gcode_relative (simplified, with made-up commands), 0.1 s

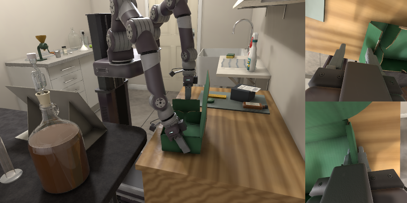R 429 -381 24, 48 4 -88, 16 -99 4, 14. L 360 -50 107, 0 -4 -100, 16 -99 4, 54. Base. Camera 578 -1034 519, -37 84 -40, 92 38 -5

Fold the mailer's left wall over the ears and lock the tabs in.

T1 G91 G1 X0.0 Y0.0 Z0.0 A0.0 B0.0 C0.0 S9.7
T2 G91 G1 X2.5 Y-16.3 Z3.7 A-1.6 B-0.3 C0.0 S54.6
